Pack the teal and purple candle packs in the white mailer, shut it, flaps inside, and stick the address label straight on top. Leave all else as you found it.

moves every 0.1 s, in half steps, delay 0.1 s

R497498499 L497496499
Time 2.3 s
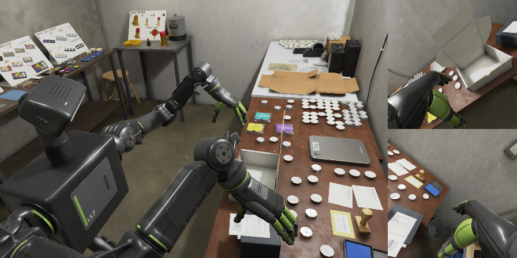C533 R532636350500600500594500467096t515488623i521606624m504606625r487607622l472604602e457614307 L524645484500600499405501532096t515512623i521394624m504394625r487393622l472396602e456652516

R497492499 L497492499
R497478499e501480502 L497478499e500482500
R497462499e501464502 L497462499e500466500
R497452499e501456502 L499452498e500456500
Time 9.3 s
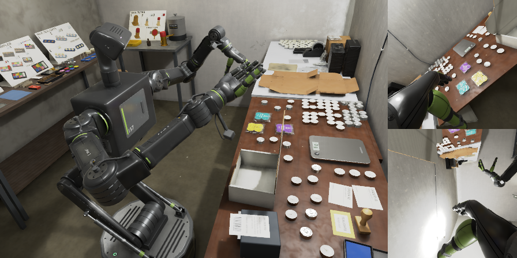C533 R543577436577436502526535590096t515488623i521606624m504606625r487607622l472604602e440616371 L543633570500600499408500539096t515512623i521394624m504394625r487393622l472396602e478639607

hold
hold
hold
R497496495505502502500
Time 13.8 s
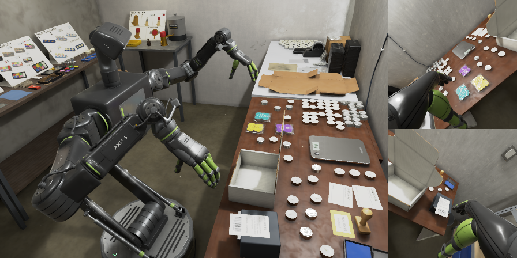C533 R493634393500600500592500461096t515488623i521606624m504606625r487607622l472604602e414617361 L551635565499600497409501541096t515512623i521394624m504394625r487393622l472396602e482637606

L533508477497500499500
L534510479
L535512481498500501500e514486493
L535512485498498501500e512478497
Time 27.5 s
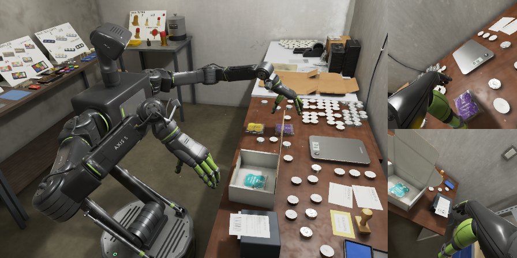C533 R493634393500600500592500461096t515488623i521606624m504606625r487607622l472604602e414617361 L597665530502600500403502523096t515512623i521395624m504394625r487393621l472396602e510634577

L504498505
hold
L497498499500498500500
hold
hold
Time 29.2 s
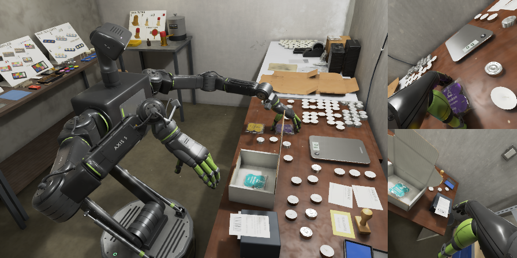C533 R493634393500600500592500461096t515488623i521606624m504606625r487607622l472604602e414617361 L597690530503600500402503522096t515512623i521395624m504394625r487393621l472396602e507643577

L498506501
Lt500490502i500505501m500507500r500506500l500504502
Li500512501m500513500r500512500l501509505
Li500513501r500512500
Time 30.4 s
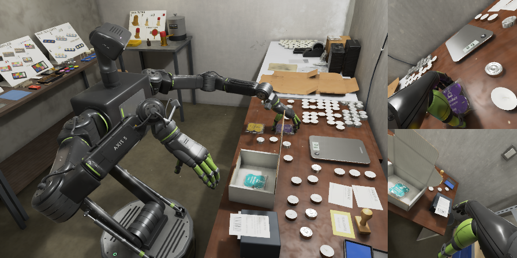C533 R493634393500600500592500461096t515488623i521606624m504606625r487607622l472604602e414617361 L597690530503600500402503522085t515506624i521406626m504405625r487407621l473408608e507642577

L500438500t500488502i499508500
L498424501
L498416501
L497416499
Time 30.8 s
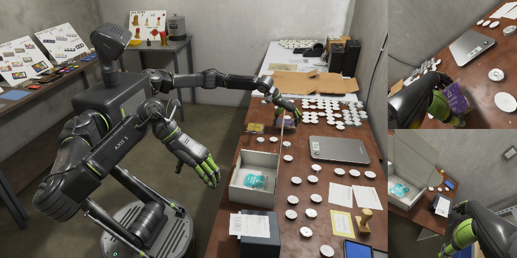C533 R493634393500600500592500461096t515488623i521606624m504606625r487607622l472604602e414617361 L597677531503600500402503522085t515506624i521406625m504405625r487407621l473408608e508637578

L497430499e508466498
L500448500e507472497
L500470500e503488496
L497488499e501500497
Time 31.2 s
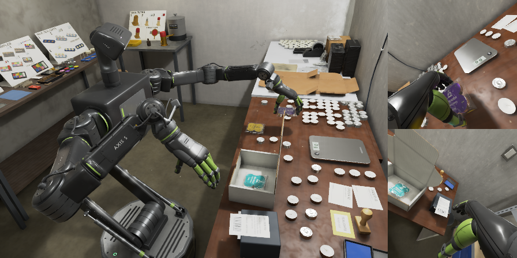C533 R493634393500600500592500461096t515488623i521606624m504606625r487607622l472604602e414617361 L597664531503600499402503522085t515506624i521406625m504405625r487407621l473408608e510632577

hold
hold
L481496483500502500500
L461498465
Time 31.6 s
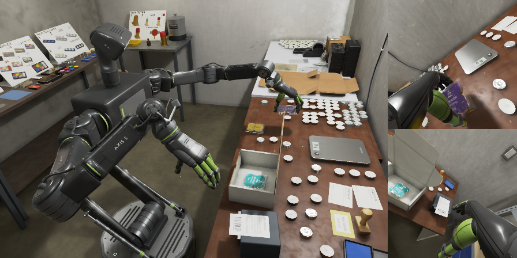C533 R493634393500600500592500461096t515488623i521606624m504606625r487607622l472604602e414617361 L596663530503600499402503522085t515506624i521406625m504405625r487407621l473408608e509633578

L445498449500502500500
L434496436500502500500
L427496431500504500500
L426496429
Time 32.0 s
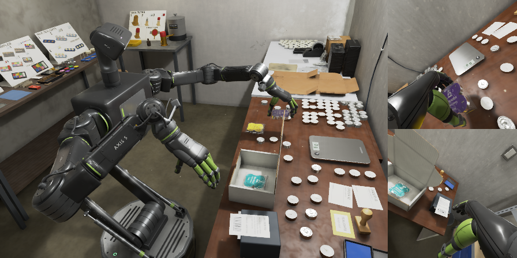C533 R493634393500600500592500461096t515488623i521606624m504606625r487607622l472604602e414617361 L584663518503600500403503524085t515506624i521406625m504405625r487407621l473408608e508634579

L426496429
L428496428499504503500t499488502i501507501r501503501e511498481
L430496427
L435494425500504500500
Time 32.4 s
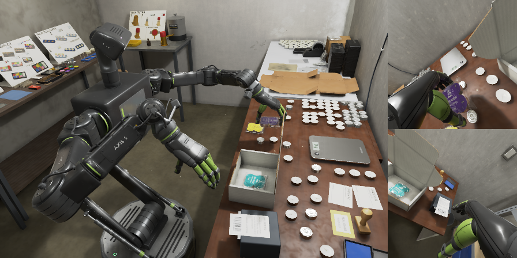C533 R493634393500600500592500461096t515488623i521606624m504606625r487607622l472604602e414617361 L568663502503600499404503526085t515506624i521406625m504405625r487408622l473408608e510635575

L441496418r500501500
L446496415501504502500
L455496411
L462498407500504500500
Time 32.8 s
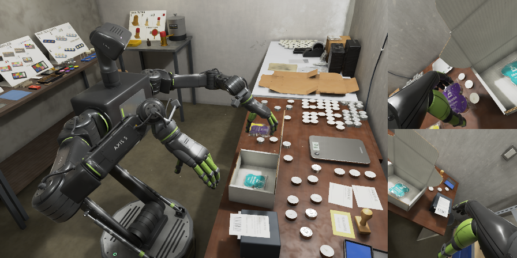C533 R493634393500600500592500461096t515488623i521606624m504606625r487607622l472604602e414617361 L556662484502600500404502528085t514506624i522406625m504405625r488407622l473408608e515637561

L470498406e520496417
L475496406500504500500
L478496404
L480500403499502498500
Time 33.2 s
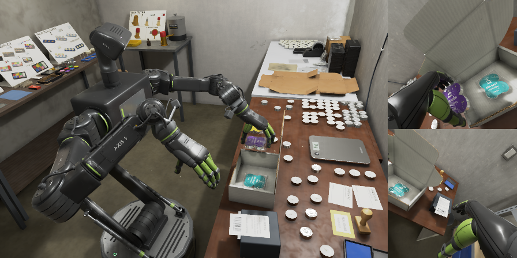C533 R493634393500600500592500461096t515488623i521606624m504606625r487607622l472604602e414617361 L549662463502600500405502531085t514506624i522406625m504405625r488407622l473408608e519636542

L482506407499502498500
L482518416497504499500
L488544446
L493566477t501489502i499507501e491528482
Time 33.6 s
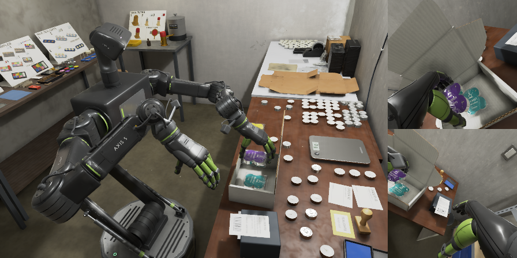C533 R493634392500600500592500461096t515488623i521606624m504606625r487607622l472604602e414617361 L545666443502600499406502533085t514506625i522406625m504405625r488407622l473408608e517638526

L497568495
L499556503
L500544504500500500500
L499534503t500492501i500506500m500502500
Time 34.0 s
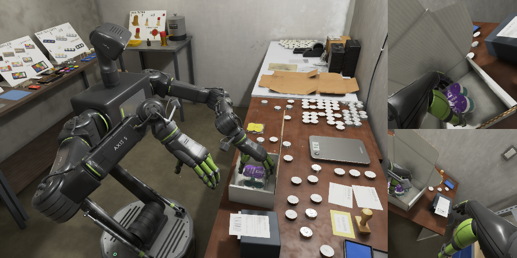C533 R493634393500600500592500461096t515488623i521606624m504606625r487607622l472604602e414617361 L545680441503600499406503533085t515506625i521406626m504405625r488407622l473408608e515644527

L498518501t500497500i500502500m500501500r500501500
Lt500501500i500499500m500499500r500499500l500499500
Lt500503500i500496500m500496500r500496500l500497499
Lt500504499i500495500m500495500r500495500l500496498
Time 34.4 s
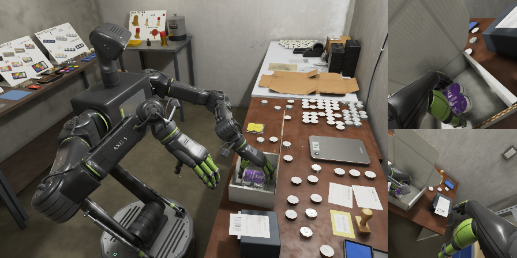C533 R493634393500600500592500461096t515488623i521606624m504606625r487607622l472604602e414617361 L545684441503600499406503533088t515508624i521405625m504405625r488407622l472408608e515646527

Li500496500m500495500r500494500l500495498
Lt500499500i500496500m500495500r500493500l500492496
Lt500499501i500497500
Ll499494497
